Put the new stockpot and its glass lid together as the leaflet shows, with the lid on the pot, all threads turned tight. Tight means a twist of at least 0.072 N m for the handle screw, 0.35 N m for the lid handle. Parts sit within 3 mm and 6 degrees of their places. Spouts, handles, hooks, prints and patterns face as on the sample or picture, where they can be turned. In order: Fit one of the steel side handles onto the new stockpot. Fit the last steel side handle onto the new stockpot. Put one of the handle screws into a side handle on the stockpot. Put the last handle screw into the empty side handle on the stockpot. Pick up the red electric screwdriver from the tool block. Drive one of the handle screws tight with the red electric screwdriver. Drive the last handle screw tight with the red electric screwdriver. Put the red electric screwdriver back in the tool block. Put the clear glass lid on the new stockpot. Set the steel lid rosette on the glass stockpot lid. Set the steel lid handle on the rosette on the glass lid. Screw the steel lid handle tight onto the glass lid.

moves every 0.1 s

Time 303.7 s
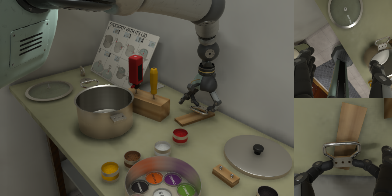C528 R552634490500600500427500568039t500470630i523590638m500527631r477592638e534530426 L392574493500600500600501508126t500576645i523426647m500426647r477426647e325475477

R488450492500489501500t500510496i500495503m500486494
R481452487499485501500i500493504m500485494r500499501
R477455486499484500500t500511495m500484493r500498501
R474456486500484500500i500494503
R473456486500484501500i500494503r500498501e510469487
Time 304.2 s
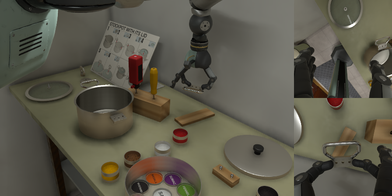C528 R541609483501600501411500545038t500471630i523583643m500527631r477590639e546512415 L392573493500600500600500508126t500576645i523426647m500426647r477426647e325475477

R473456486499483501500i500495503r500495503e506464491
R472459485499483501500e503464492
R469462482499483501500i500497501r500495503e501469493
R464471479500483500500e500471493
R459483476500483500500e499481496
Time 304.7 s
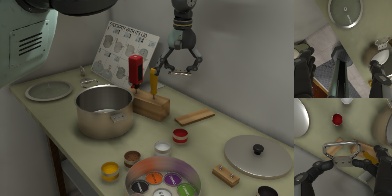C528 R526591474501600500402501518038t500471630i523577645m500527631r477585642e549494408 L392573493500600500600500508126t500576645i523426647m500426647r477426647e325475477

R456492474499484501500r500498501e499491499
R456498474499484501500e498495502
R455502474500483500500
R455506474500483500500r500498501
R457513474499484501500
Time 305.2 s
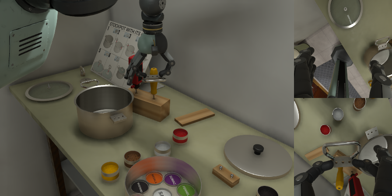C528 R501592459501600500401501483038t500471630i523577645m500527631r477583643e548491409 L392574493500600500600500508126t500576645i523426647m500426647r477426647e325475477

R459519475499484501500
R460522476500484500500
R461524476500484500500
R465523478500485500500
R471520482500487501500
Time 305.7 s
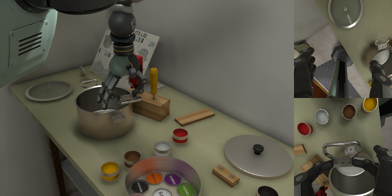C528 R480605447501600500411501455038t500471630i523577645m500527631r477582644e541499421 L392574493500600500600500508126t500576645i523426647m500426647r477426647e325475477

R480515487500491501500
R489510491500495500500
R496504495500497500500
R499501498
hold
hold
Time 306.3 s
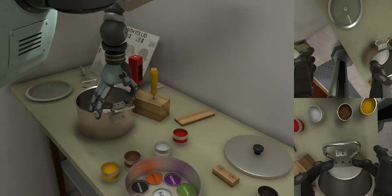C528 R476609444501600500414501449038t500471630i523577645m500527631r477582644e538503425 L392574493500600500600500508126t500576645i523426647m500426647r477426647e325475477

hold
hold
R500499500
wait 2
R501499499
hold
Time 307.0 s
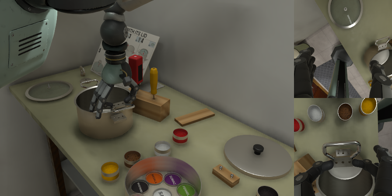C528 R476609444501600500414501449038t500471630i523577645m500527631r477582644e538503425 L392574493500600500600500508126t500576645i523426647m500426647r477426647e325475477

R500499499
R500501499
R500505499
R499509499501501500500
R499514500
